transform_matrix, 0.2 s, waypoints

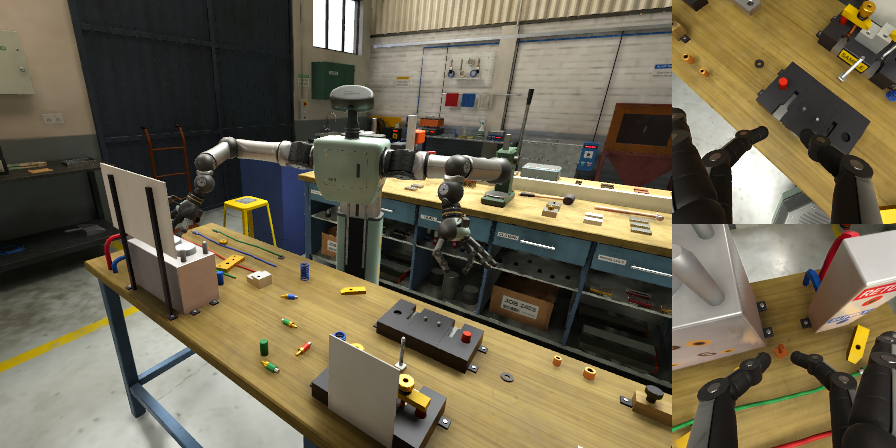R 555 -553 130, 50 -33 -80, -45 -89 8, 21, tips 0 -24 144, 23 101 131, 0 15 145, -23 101 131. L 525 494 190, 53 21 -82, 37 -93 0, 35, tips 0 27 145, 23 -102 129, 0 -26 146, -23 -102 129. Base. Camera 1490 493 655, -87 -34 -35, -37 93 2
right matrix: 0.739 -0.455 0.497 0.555 -0.325 -0.887 -0.328 -0.553 0.590 0.081 -0.803 0.130; gripper: 0.021; thumb: 0.000 -0.024 0.144; index: 0.023 0.101 0.131; middle: 0.000 0.015 0.145; ring: -0.023 0.101 0.131
left matrix: 0.765 0.365 0.531 0.525 0.299 -0.931 0.209 0.494 0.571 -0.001 -0.821 0.190; gripper: 0.035; thumb: 0.000 0.027 0.145; index: 0.023 -0.102 0.129; middle: 0.000 -0.026 0.146; ring: -0.023 -0.102 0.129
base: 0.000 0.000 0.000

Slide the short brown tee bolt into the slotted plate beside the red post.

right matrix: 0.739 -0.455 0.498 0.554 -0.325 -0.887 -0.328 -0.554 0.590 0.080 -0.803 0.126; gripper: 0.009; thumb: 0.000 -0.015 0.142; index: 0.023 0.100 0.130; middle: 0.000 0.006 0.141; ring: -0.023 0.100 0.130
left matrix: 0.764 0.365 0.531 0.525 0.299 -0.931 0.209 0.494 0.571 -0.001 -0.821 0.191; gripper: 0.036; thumb: 0.000 0.028 0.145; index: 0.023 -0.103 0.129; ring: -0.023 -0.103 0.129
base: 0.000 0.000 0.001
